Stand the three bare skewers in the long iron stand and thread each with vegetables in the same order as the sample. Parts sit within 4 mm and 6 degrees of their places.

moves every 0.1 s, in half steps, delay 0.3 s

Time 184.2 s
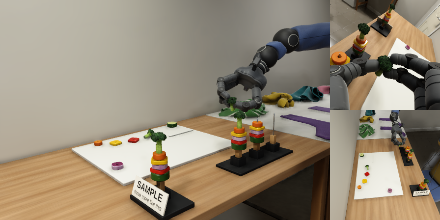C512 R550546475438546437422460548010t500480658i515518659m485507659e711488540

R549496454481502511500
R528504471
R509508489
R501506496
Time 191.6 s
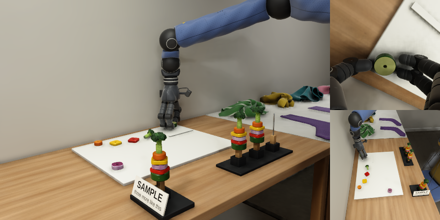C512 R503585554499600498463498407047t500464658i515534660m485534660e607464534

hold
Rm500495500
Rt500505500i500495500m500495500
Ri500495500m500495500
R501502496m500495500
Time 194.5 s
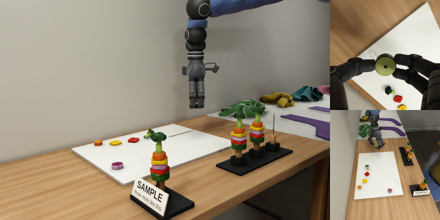C512 R528558522499600498498498400031t500472657i515525659m485525659e632447538

R563458420497474498500e537484498
R563462420498472496500e534482499
R565464421500472497500e534484499
R568468421498472499500e532490498
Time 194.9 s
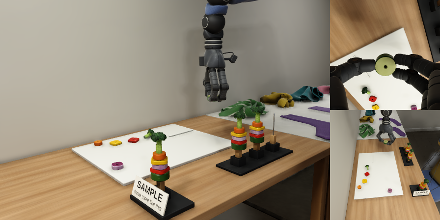C512 R542548506499600498518498402031t500472657i515525659m485525659e643442538

R569474419497472498500e534490499
R570482420497470498500e533474490
R572490422497470498500e534446476
R567504431498472496500e532448479
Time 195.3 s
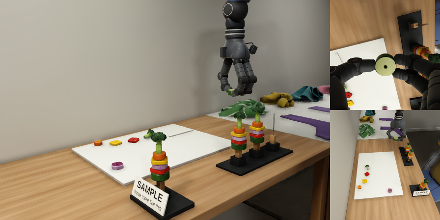C512 R557541489500600499538499408031t500472657i515525659m485525659e651437537

R558522446497476498500e522486495
R543536468497484498500
R528540487
R517532495498498499500
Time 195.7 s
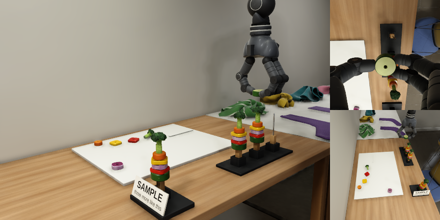C512 R572541473501600499557498418031t500472657i515525659m485525659e657427533

R511516499
R507504498
R502500497
hold
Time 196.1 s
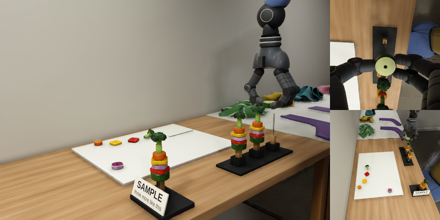C512 R578549471502600498561497421031t500472657i515525659m485525659e658431535

hold
hold
R514502511
R525508523
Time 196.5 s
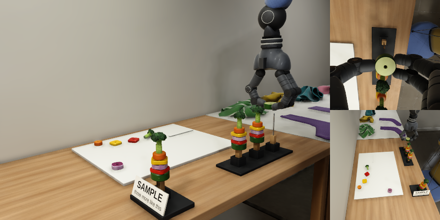C512 R578550471502600497561497421031t500472657i515525659m485525659e659432536

R524510519
R515510510e522514505
R506510502
R500508497
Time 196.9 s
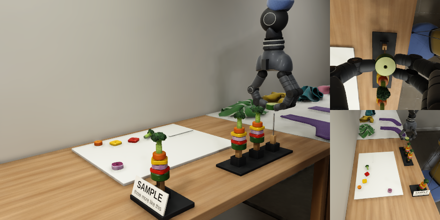C512 R581551474502600497562497421031t500472657i515525659m485525659e663435537

R500506497
R501508498
R501508498
R501512496
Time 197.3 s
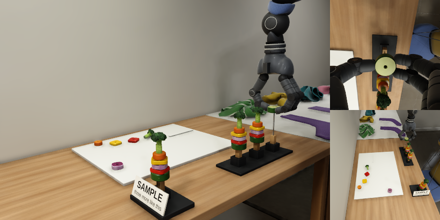C512 R582554475502600497561497421031t500472657i515525659m485525659e665436537

R501522496
R500534497
R500540497e491524508
R500540497e491522508
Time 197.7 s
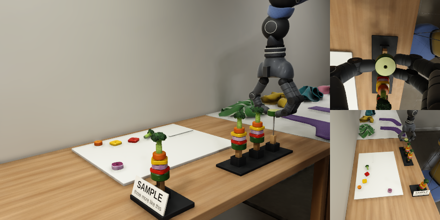C512 R583557476502600497561497421031t500472657i515525659m485525659e664438538

R501540498e493526509
R501538498
R501528496
R501514496t500506498i500494498m500494498
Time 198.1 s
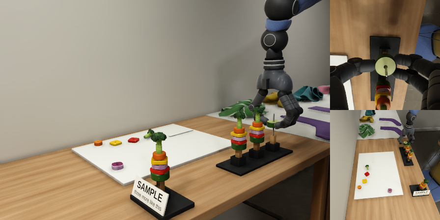C512 R582566476502600497561496421031t500472657i515525659m485525659e660441540

Rt500502499i500498499m500498499
Rt500499500i500501500m500501500
Rt500498500i500502500m500502500
Rt500497500i500503500m500503500
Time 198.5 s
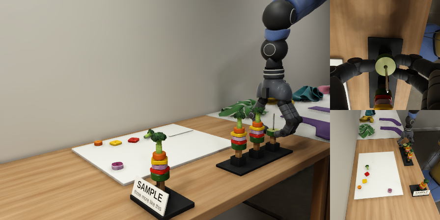C512 R583572475502600497561497421031t500472657i515525659m485525660e657445541

Rt500496500i500504500m500504500
Rt500495500i500506500m500506500
R500498497t500497501i500504500
hold
Rm500501500
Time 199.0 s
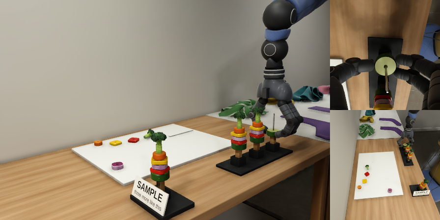C512 R583572475502600497561497421038t500468658i515529660m485528660e658445541

hold
hold
R501486498
R501472498
R501450496
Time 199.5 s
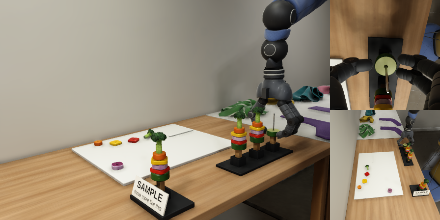C512 R582572475502600497561497421045t500465659i515533660m485533660e657445541

R501428496t500501500m500499500e533466488
R497410498i500498500m500498500e536456483
R488402499500504500500t500501500i500499500m500499500e532458482
R464410507501510498500
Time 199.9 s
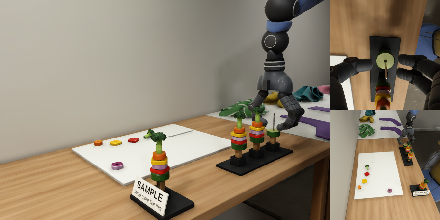C512 R583564476502600497561497421045t500465659i515533660m485533660e660443540

R434428516501516498500
R411456522501520498500e446470485
R402478524501522498500e430476486
R399494525502522501500e426488487
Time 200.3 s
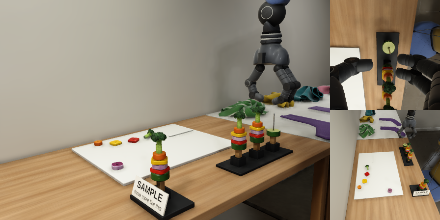C512 R577545477501600498557498418043t500466659i515532660m485532660e665432536

R399502525502522501500e423498491
R403510526502522501500e423506491
R403516526503522502500e423510491
R401520526503522502500e422512489
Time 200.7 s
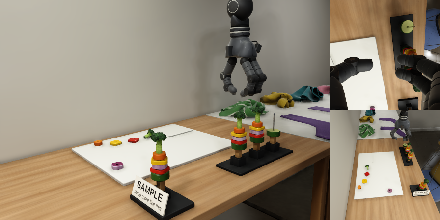C512 R555541483502600498543497410043t500466659i515532660m485532660e650426532

R399524525503522502500e420516488
R402528525503524502500e420522488
R405528524503524502500e421526487
R405530524503522502500e423528485
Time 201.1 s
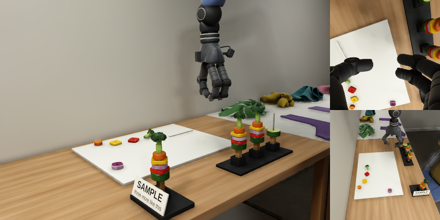C512 R533545490502600498527498404043t500466659i515532660m485532660e631426529

R405534524502524504500e422532482
R405536524502524504500
R406536525503524502500
R407538524503524502500
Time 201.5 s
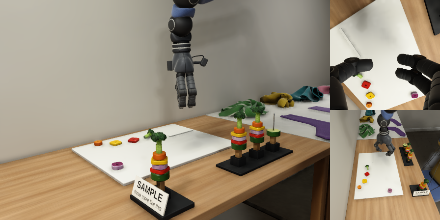C512 R511552496502600499509499400043t500466659i515532660m485532660e612431525

R407542524503526502500e423544472
R410544523505526504500
R411546522505526504500
R424546519503522502500
